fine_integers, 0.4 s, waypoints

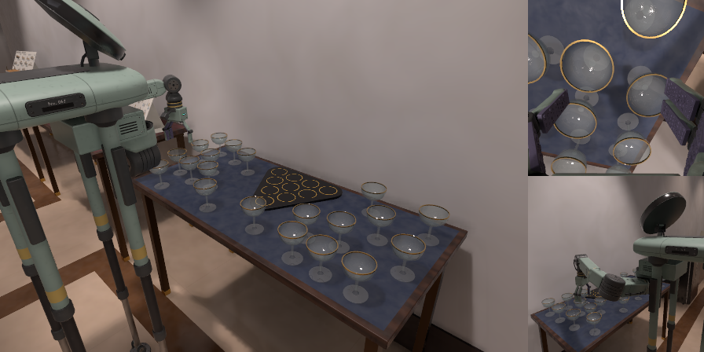R 541 244 195, -1 0 -100, -29 96 0, 106. Base. Camera -243 -1039 714, 64 63 -44, 69 -73 -3
54149,24382,19549,4599,-31017,57,10591,0,0,0

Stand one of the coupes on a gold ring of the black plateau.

56519,31775,13448,7852,-30421,-13,10593,-8,-4,0
